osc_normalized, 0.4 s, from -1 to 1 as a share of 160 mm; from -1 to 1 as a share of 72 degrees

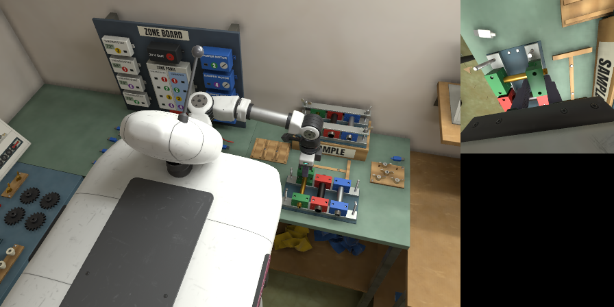R 593 -229 944, 0 0 -100, 100 0 0, 30. Base. Camera -246 -286 2034, 60 24 -76, 29 -95 -8

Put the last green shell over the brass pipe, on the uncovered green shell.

[0.001, 0.004, -0.084, -0.006, -0.003, 0.000, 1.00, 0.000, 0.000, 0.000]
